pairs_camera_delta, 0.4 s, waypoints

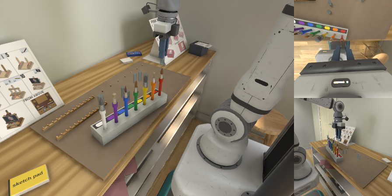R 62 -172 666, -5 80 60, 46 -51 73, 18. Base. Camera 502, 5 -80 -59

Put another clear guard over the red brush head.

position x=+2 y=+10 z=-2 rotation rx=-0.4 ry=+0.1 rz=-0.1 grip=-3 | base forward=+0 left=+0 turn_left=+0.0
